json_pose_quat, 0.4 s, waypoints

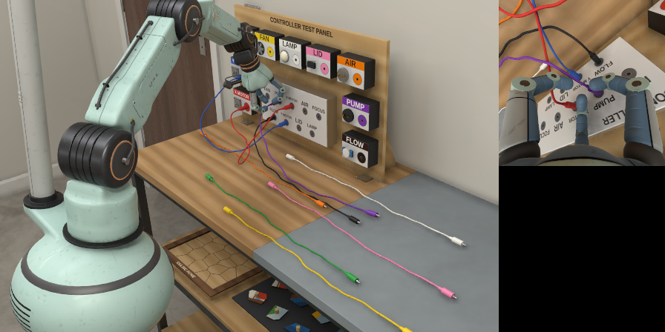R 653 288 149, 39 -1 -92, 88 30 37, 25, tips 0 -23 133, 18 10 133, -16 9 133. Base. Camera -428 -1063 828, 53 72 -45, 79 -62 -7
{"arm": {"position": [0.653, 0.288, 0.149], "rotation": [0.165, 0.580, 0.789, 0.115], "gripper": 0.025, "thumb": [0.000, -0.023, 0.133], "index": [0.018, 0.010, 0.133], "middle": [-0.016, 0.009, 0.133]}, "base": [0.000, 0.000, 0.000]}

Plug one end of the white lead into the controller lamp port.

{"arm": {"position": [0.629, 0.272, 0.172], "rotation": [0.131, 0.485, 0.858, 0.108], "gripper": 0.022, "thumb": [0.000, -0.020, 0.133], "index": [0.017, 0.010, 0.133]}}
